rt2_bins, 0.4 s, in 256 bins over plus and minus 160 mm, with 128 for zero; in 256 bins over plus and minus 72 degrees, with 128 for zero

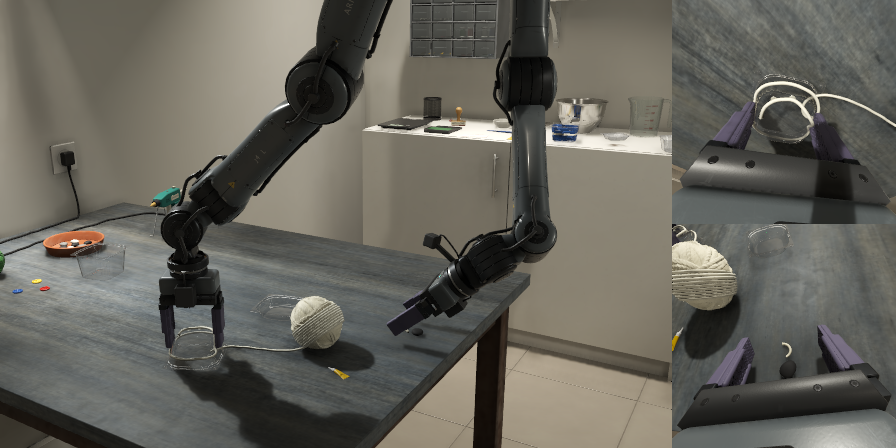R 176 -36 33, 76 12 -64, 16 -99 0, 88. L 448 241 36, 0 0 -100, -86 -50 0, 76. Base. Camera -388 1091 592, 51 -81 -29, -85 -53 -2

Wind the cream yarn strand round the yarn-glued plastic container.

0 128 128 128 128 128 128 16 128 128 128 128 128 128 56 128 128 128
